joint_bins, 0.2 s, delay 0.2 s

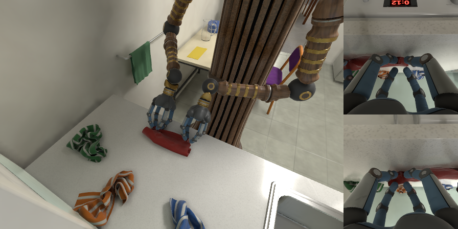R joints -68 -36 30 117 -12 -51 1, 517 -176 946, 67 9 -73, 42 77 48, 30, tips 0 -25 179, 25 0 178, 0 24 179, -24 0 179. L joints -79 -18 19 109 -35 -77 27, 474 15 944, 67 10 -73, -61 63 -48, 31, tips 0 26 179, 25 0 179, 0 -25 179, -24 0 179. Torso joints 637. Camera 936 250 1701, -53 -40 -75, -61 79 0

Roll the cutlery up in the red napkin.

130 125 126 133 128 126 128 40 128 128 128 128 128 128 128 128 128 128 128 128 128 126 126 133 128 124 128 39 128 128 128 128 128 128 128 128 128 128 128 128 128
